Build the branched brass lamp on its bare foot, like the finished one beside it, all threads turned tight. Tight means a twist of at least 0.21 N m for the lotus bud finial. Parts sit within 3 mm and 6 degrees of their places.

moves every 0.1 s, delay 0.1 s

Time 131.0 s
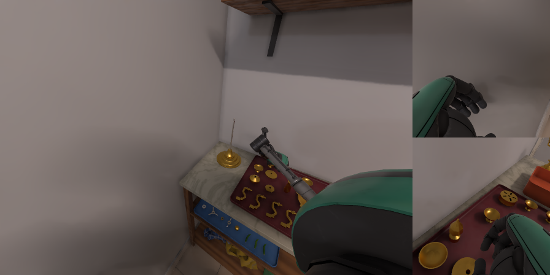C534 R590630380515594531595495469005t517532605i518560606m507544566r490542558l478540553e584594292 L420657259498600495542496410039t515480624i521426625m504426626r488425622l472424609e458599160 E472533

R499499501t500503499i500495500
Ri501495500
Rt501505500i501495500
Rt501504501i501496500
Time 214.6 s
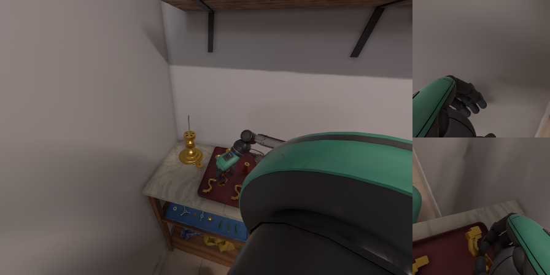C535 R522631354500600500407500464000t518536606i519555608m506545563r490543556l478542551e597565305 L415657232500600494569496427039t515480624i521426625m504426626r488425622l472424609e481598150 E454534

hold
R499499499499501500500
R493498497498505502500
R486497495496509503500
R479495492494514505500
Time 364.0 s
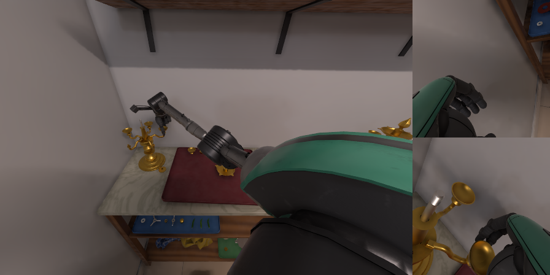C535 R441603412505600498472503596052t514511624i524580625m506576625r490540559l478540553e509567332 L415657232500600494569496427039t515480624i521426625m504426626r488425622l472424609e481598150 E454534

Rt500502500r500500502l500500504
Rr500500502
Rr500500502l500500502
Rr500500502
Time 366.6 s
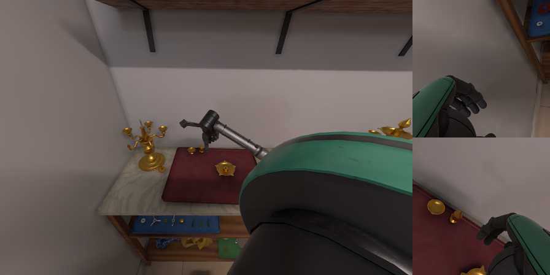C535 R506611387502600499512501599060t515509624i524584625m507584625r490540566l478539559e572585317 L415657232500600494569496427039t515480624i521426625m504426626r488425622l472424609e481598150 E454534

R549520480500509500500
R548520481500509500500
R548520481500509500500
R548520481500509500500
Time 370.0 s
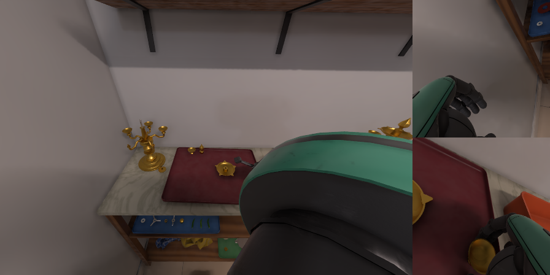C535 R565649367500600500548500588045t515516624i524577625m507577625r490540566l478539559e591591269 L415657232500600494569496427039t515480624i521426625m504426626r488425622l472424609e481598150 E454534

Ri500495500m500495500
Rt500504500i500495500m500495500
Rt500504500i500495500m500495500
Rt500504500i500495500m500495500
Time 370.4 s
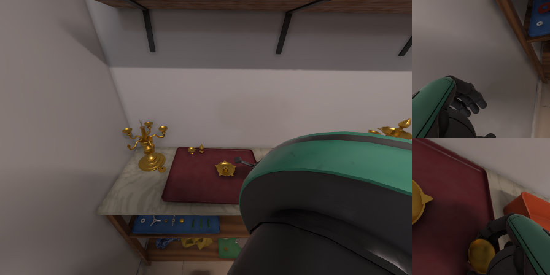C535 R565649367500600500548500588035t515520624i524570625m506570625r490540566l478539559e591591269 L415657232500600494569496427039t515480624i521426625m504426626r488425622l472424609e481598150 E454534

Rt500501500i499500500m500495500
Rt500499500i500501500m500495500
Rm500495500
Rm500495500
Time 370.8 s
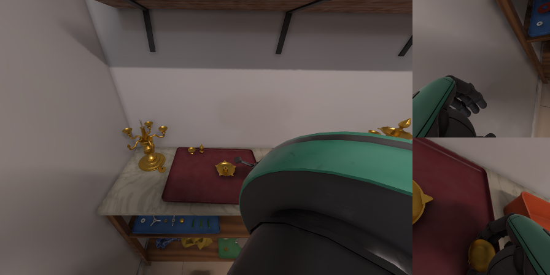C535 R565649367500600500548500588030t515522624i523569626m506565625r490540566l478539559e591591269 L415657232500600494569496427039t515480624i521426625m504426626r488425622l472424609e481598150 E454534

Rm500495500
Rt500504499i500498499m500499499
Rt501510498i499496499m500499498r500500498l500501498
Rt500507500i500497500m500500499r500500497l501500497
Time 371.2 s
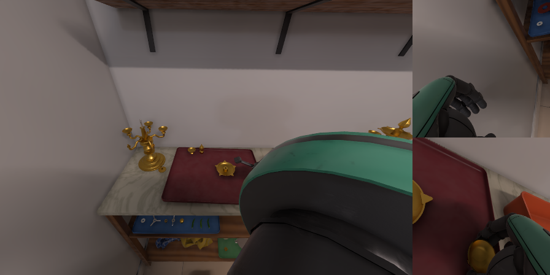C535 R565649367500600500548500588029t515521624i524569625m507560626r490540566l478539559e591591269 L415657232500600494569496427039t515480624i521426625m504426626r488425622l472424609e481598150 E454534

Rt500504500m500498499r500500497l501501497
Rt500504499i500497499m499497499r500500497l501501498
Rt500506499i499496499m499496499r500500497l500500498
Rr500500497l500500498
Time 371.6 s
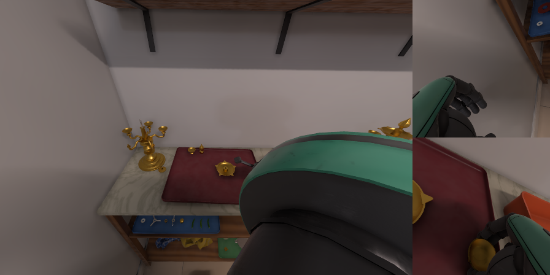C535 R565649367500600500548500588025t515524624i524568625m506561625r490540562l479540556e591591269 L415657232500600494569496427039t515480624i521426625m504426626r488425622l472424609e481598150 E454534

R500497500t500507499i499496499r500500497l500500498
R500487500l500501498
R500475500
R499464500i500497500r500501498l500501499
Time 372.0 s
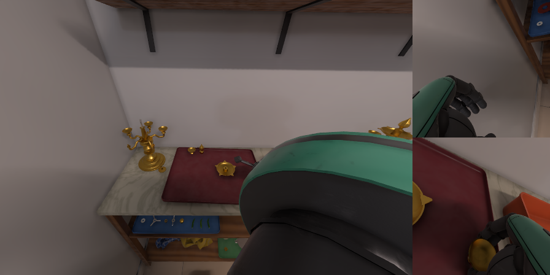C535 R564647367500600500548500588024t515524624i523567625m506560625r490540559l479540553e591591269 L415657232500600494569496427039t515480624i521426625m504426626r488425622l472424609e481598150 E454534

R496458500t501508499i500496500m500496499l500501499e508492506
R486458501499497499500t501509498l500501499
R473462502499494499500t501510498i499494499m500495498r499501499l500501499
R461471503499492498500
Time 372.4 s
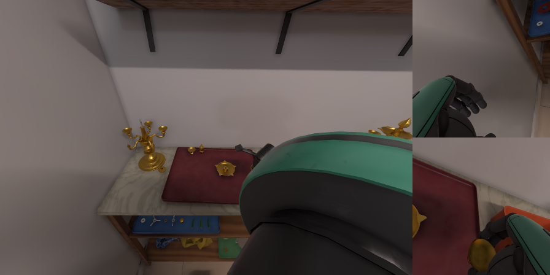C535 R562630367500600500547500589024t515524624i524567625m506560625r490541557l478541552e594588272 L415657232500600494569496427039t515480624i521426625m504426626r488425622l472424609e481598150 E454534

R452480503499490498500r500501499
R448484503499489498500m500496498r500502499e495497538
R448485503499489499500e493494541
R449485503498489499500
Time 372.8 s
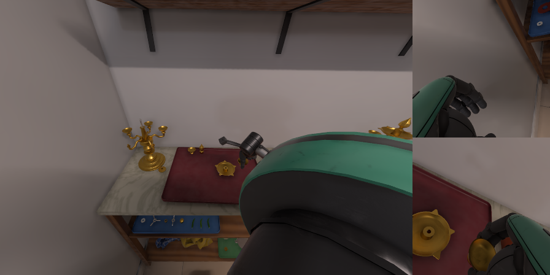C535 R543620368503600499534500594023t515525624i524567625m506559625r490542556l478542551e592587285 L415657232500600494569496427039t515480624i521426625m504426626r488425622l472424609e481598150 E454534

R448485503498489499500
R448485504499489499500
R448485503499489499500
R449485503499489499500
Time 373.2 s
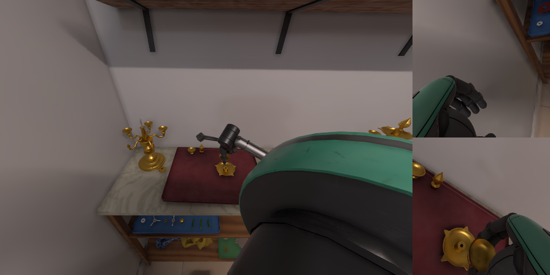C535 R521614370506600498518501598023t515525624i524567625m506559625r490543556l478542551e586584304 L415657232500600494569496427039t515480624i521426625m504426626r488425622l472424609e481598150 E454534

R449485503499489499500
R448485504499489499500
R448485504498489499500
R447484503498489500500
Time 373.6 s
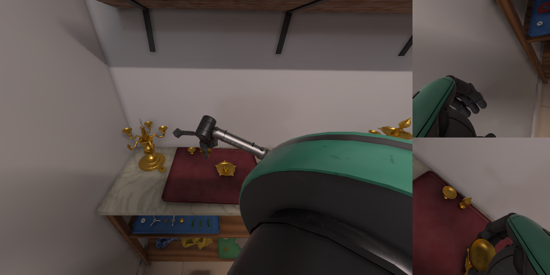C535 R499608371509600497502502600023t515525624i524567625m506559625r490543556l478542551e572581320 L415657232500600494569496427039t515480624i521426625m504426626r488425622l472424609e481598150 E454534

R446484503499488500500
R447485503500488499500
R447485503499489499500
R447484503499489500500
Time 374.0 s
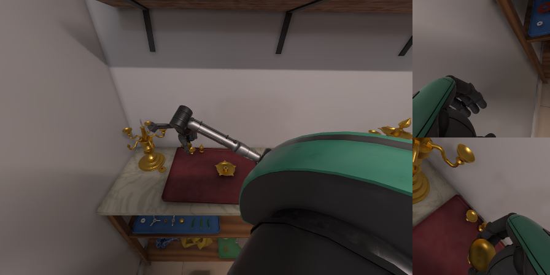C535 R477601372512599497486505599023t515525624i524567625m506559625r490543556l478542551e552583328 L415657232500600494569496427039t515480624i521426625m504426626r488425622l472424609e481598150 E454534

R447484503499489500500
R448485503499489499500
R447485503499489499500
R447485503500489500500
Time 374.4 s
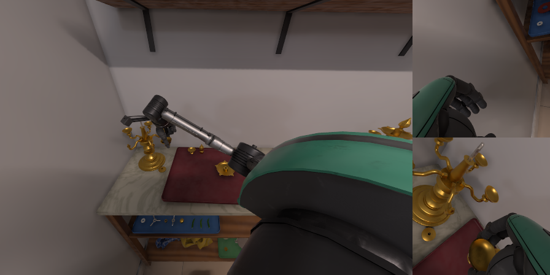C535 R458596373514599497472507596023t515525624i524567625m506559625r490543556l478542551e531580331 L415657232500600494569496427039t515480624i521426625m504426626r488425622l472424609e481598150 E454534

R447485503500489500500
R447485503499489500500
R448487504499488500500
R450495508499486503500
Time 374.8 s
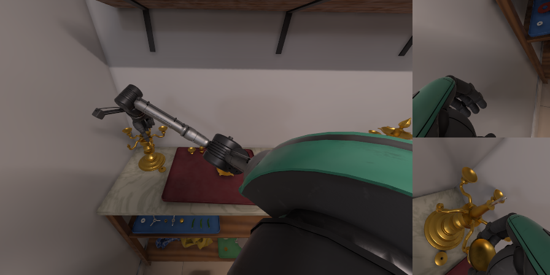C535 R433588375517598498456510589023t515525624i524567625m506559625r490543556l478542551e511571331 L415657232500600494569496427039t515480624i521426625m504426626r488425622l472424609e481598150 E454534

R454506514500484506500
R466517519500485509500
R478525520500486511500t500509498i499494498m500497499
R488524518499489511500
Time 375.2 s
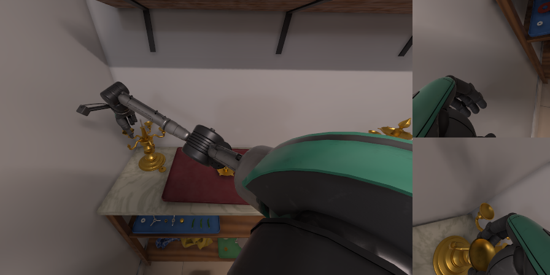C535 R414590380512599500437508577023t515525624i524567625m506559625r490543556l478542551e498563328 L415657232500600494569496427039t515480624i521426625m504426626r488425622l472424609e482598150 E454534

R492519513500492508500
R496510507500496505500
hold
hold
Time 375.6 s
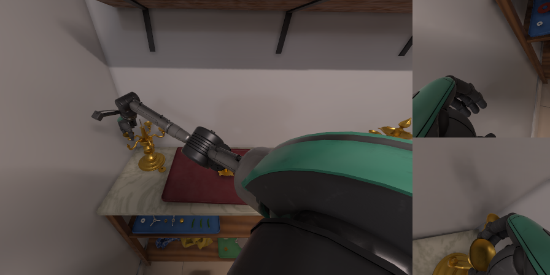C535 R409597386501600500428501569023t514525624i523566625m506559625r490543556l478542551e498565327 L415657232500600494569496427039t515480624i521426625m504426626r488425622l472424609e481598150 E454534

hold
R499501495503500498500
R497501490507500495500
R495502485509500492500
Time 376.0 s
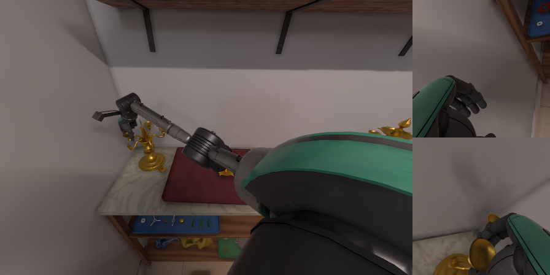C535 R409598385501600502428500569023t514525624i523566625m506559625r490543556l478542551e499566327 L415657232500600494569496427039t515480624i521426625m504426626r488425622l472424609e481598150 E454534

R495501484509500491500
R496501486508500493500
R497501490506500495500
R499503495503500497500
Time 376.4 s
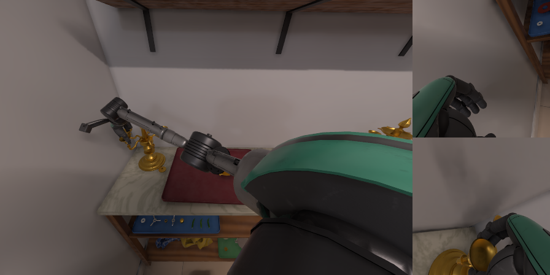C535 R408598380512598514428499569023t514525624i523566625m506559625r490543556l478542551e497567325 L415657232500600494569496427039t515480624i521426625m504426626r488425622l472424609e482598150 E454534

R500504499
R501505501
R500504501
R500503501
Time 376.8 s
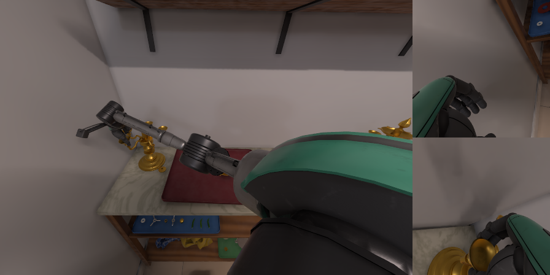C535 R408600379515597517428499569023t514525624i523566625m506559625r490543556l478542551e497568324 L415657232500600494569496427039t515480624i521426625m504426626r488425622l472424609e481598150 E454534

R500503501
R501504501
R501504501
R500503500
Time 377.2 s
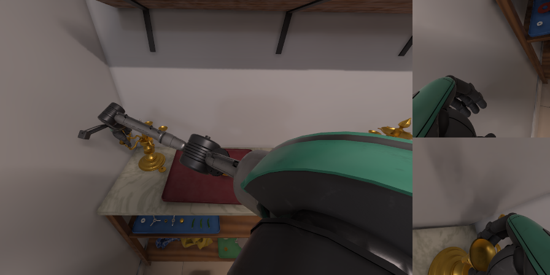C535 R408601379515597517428499569023t514525624i523566625m506559625r490543556l478542551e497568324 L415657232500600494569496427039t515480624i521426625m504426626r488425622l472424609e481598150 E454534

R500502499
hold
hold
hold
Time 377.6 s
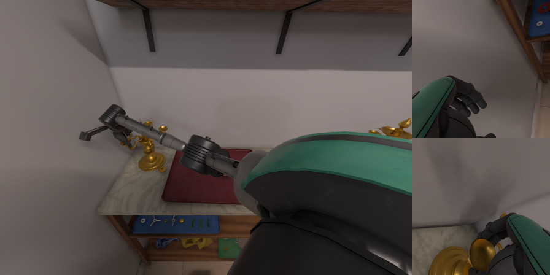C535 R408603379515597517428499569023t514525624i523566625m506560625r490543556l478542551e497569324 L415657232500600494569496427039t515480624i521426625m504426626r488425622l472424609e481598150 E454534

R500500500498500501500
R501500501496500503500e505499504
R501499501495500505500
R501499501495500505500
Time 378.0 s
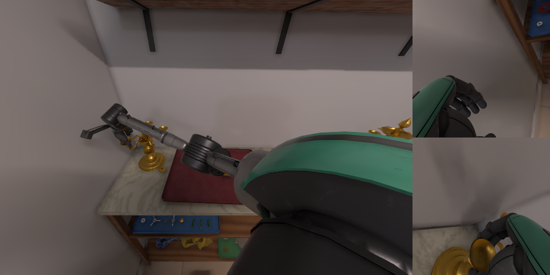C535 R408603379512598514428500569023t514525624i523566625m506560625r490543556l478542551e498568325 L415657232500600494569496427039t515480624i521426625m504426626r488425622l472424609e481598150 E454534

R501500501495500504500
R501501500496500503500
R501501500498500502500
hold
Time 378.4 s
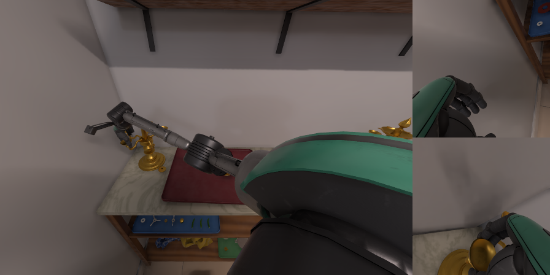C535 R408603380507599508428500569023t514525624i523566625m506560625r490543556l478542551e499569326 L415657232500600494569496427039t515480624i521426625m504426626r488425622l472424609e481598150 E454534

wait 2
Rt501505499i500498499m500498499
Rt499500500i500499500m500499500
Rt500499500i500501500m500501500
Rt500499500i500502500m500502500
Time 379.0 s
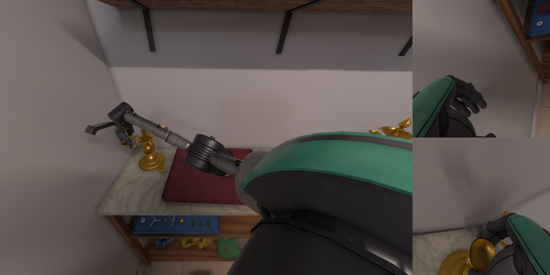C535 R408603380506600507428500569025t514524624i524566625m506560625r490543556l478542551e500569326 L415657232500600494569496427039t515480624i521426625m504426626r488425622l472424609e481598150 E454534

Rt500498500i500502500m500503500
Rt500498500i500503500m500503500
Rt501491500i500509500m500513500r500498503l501498502
R500500500t501487500i500514500m500519500r500499503l500499503
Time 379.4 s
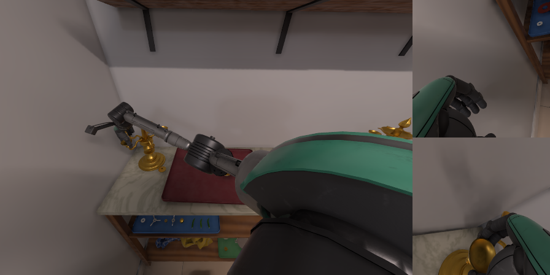C535 R408603380506600507428500569031t514521624i524570625m506564625r490543556l478542551e500569326 L415657232500600494569496427039t515480624i521426625m504426626r488425622l472424609e481598150 E454534

Rt501488500i500513500m500518500r500498506l500498505
Rt501494500r500499504
Rt500499500r500500502
Rr500500502l501500502
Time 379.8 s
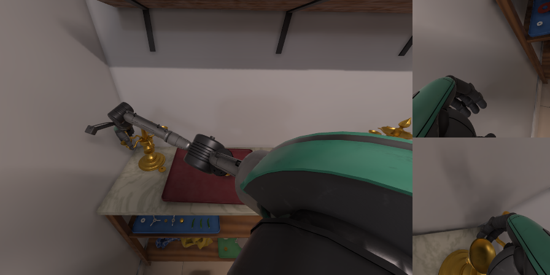C535 R408603380506600507428500569060t515509624i524584625m506583625r490541562l478540556e500569326 L415657232500600494569496427039t515480624i521426625m504426626r488425622l472424609e481598150 E454534

hold
Rr500500502l500500502
R500494500r500500502l500500502
R500484500
R500474500
R500467500r500499501
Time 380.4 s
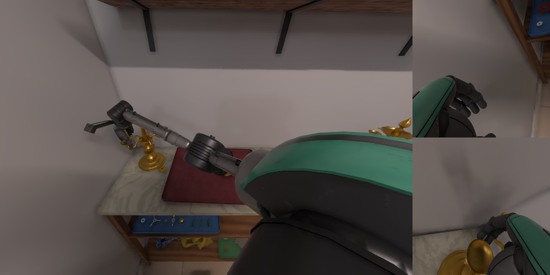C535 R408601380506600507428500569060t515509624i524585625m506584625r490541565l478539559e499568326 L415657232500600494569496427039t515480624i521426625m504426626r488425622l472424609e481598150 E454534

R500466500
R500471500
R500480500
hold
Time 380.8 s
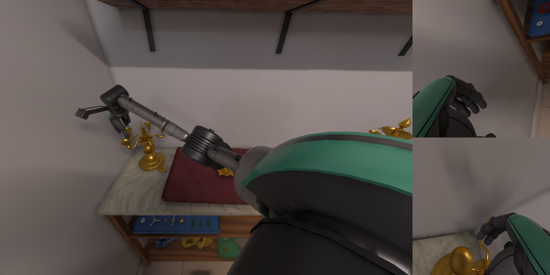C535 R408587380506600507428500569060t515509624i524585625m506584625r490540566l478540560e498563327 L415657232500600494569496427039t515480624i521426625m504426626r488425622l472424609e481598150 E454534

hold
hold
hold
Rt505502501i500503501m500501500
Rt531519499i501512499m500512502r500499505l500500501
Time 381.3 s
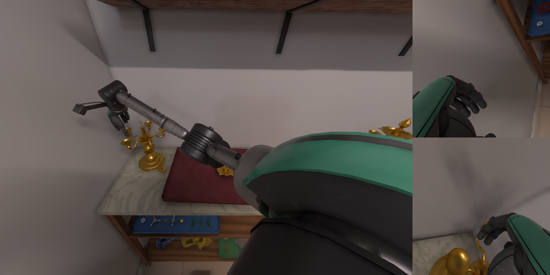C535 R408585380506600507428500569060t515509624i524585625m506584625r490540566l478540560e497562327 L415657232500600494569496427039t515480624i521426625m504426626r488425622l472424609e481598150 E454534

Rt551543486i502540487m500536498r498509535l500500516
Rt547563468i503549477m499549490r494552553l493521540
Rt516569456i502539476m498546482r492596528l481565535
Rt489554462m498527484r495586498l481575510
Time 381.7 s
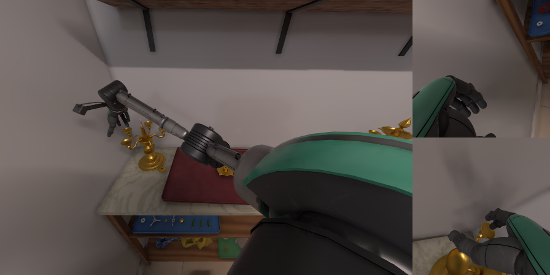C535 R408585380506600507428500569053t573562603i526631609m506629620r486570617l476550593e497562327 L415657232500600494569496427039t515480624i521426625m504426626r488425622l472424609e481598150 E454534

Rt483530479i500508492r499546482l489554487
Rt493509493i499499501m500501498l498520489
Rt497493507i493478519m500478513r501494504l500504497
Rt494478513i490445530m500431514r502454517l503479512
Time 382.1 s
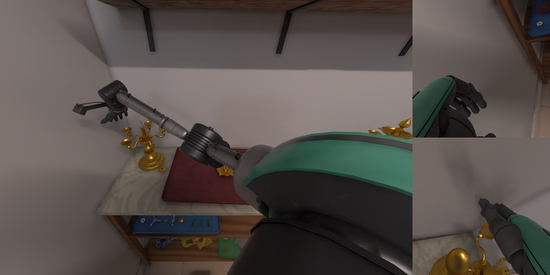C535 R408585380506600507428500569026t560602574i526640600m504645610r483638604l460618591e497562327 L415657232500600494569496427039t515480624i521426625m504426626r488425622l472424609e481598150 E454534

Rt483465512i493420522m501406480r505414496l510442509
Rt472458502i498432506m502428453r506418457l516427479
Rt473464496m502470457r505455451l512449457
Rt480477494l509482464
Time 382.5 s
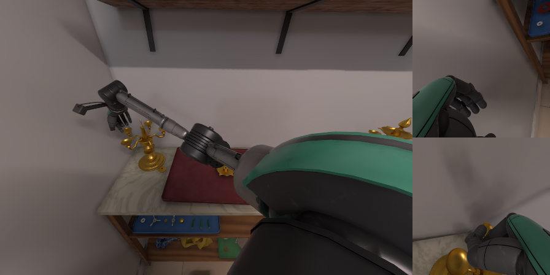C535 R408585380506600507428500569000t536561586i517556627m506545586r489543585l472545586e497562327 L415657232500600494569496427039t515480624i521426625m504426626r488425622l472424609e481598150 E454534

Rt492491496i500496499m500499494l503498487
Rt496497498m500500497r500500495l501500495
R507503502500501500500t498498498i500498500
R518508505500503499500
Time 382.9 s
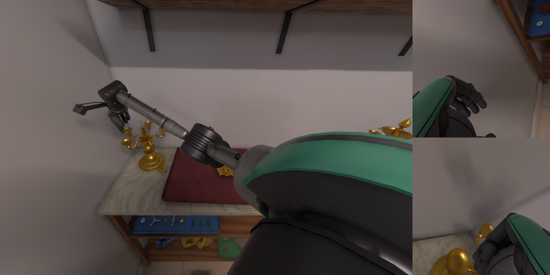C535 R408585380506600507428500569000t522546581i517549625m506543574r490540568l478538561e497562327 L415657232500600494569496427039t515480624i521426625m504426626r488425622l472424609e481598150 E454534

R531515510501505498500r500500499
R540519513501507498500
R545522514501508498500
R546522514501508498500
